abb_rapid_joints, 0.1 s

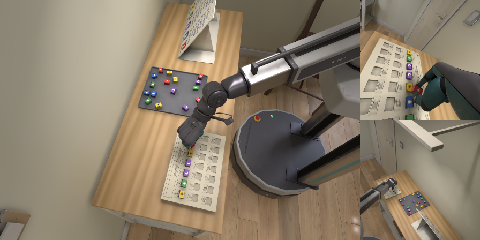R joints -36 77 111 23 -46 -40, 550 446 74, 0 -1 -100, 43 90 -1, 0, tips 15 33 121, 16 63 122, 7 33 70, -8 28 64, -17 31 57. Torso joints 705. Base. Camera 496 779 855, 14 -47 -87, -95 -31 1
MoveAbsJ [-36.1,77.4,110.8,22.8,-46.4,-39.7], vmax, fine, tool0;
g_MoveTo 0.0;
Set_thumb [15.0,33.2,121.2];
Set_index [15.7,63.3,122.3];
Set_middle [7.1,32.7,70.0];
Set_ring [-7.8,28.3,64.0];
Set_little [-16.9,31.0,56.6];
Set_torso [704.6];
Set_base [0.0,0.0,0.0];

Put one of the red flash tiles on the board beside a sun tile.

MoveAbsJ [-41.1,77.3,110.4,11.9,-41.5,-20.4], vmax, fine, tool0;
Set_thumb [16.3,44.6,117.8];
Set_index [17.5,51.0,119.3];
Set_middle [7.1,32.8,69.8];
Set_ring [-8.0,28.4,62.2];
Set_little [-16.3,31.0,57.5];
